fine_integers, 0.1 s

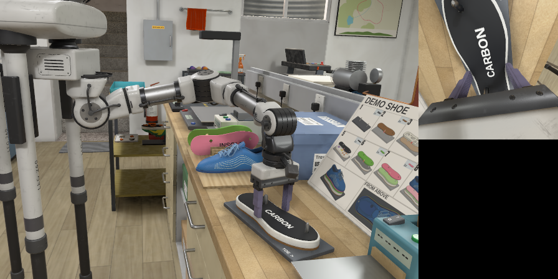R 770 -229 45, 1 1 -100, -88 -48 -1, 75. Base. Camera 626 -1043 445, -2 96 -27, 100 4 4
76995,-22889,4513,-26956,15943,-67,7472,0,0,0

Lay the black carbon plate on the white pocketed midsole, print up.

76979,-22893,4403,-26957,15947,-73,8472,-1,-24,0
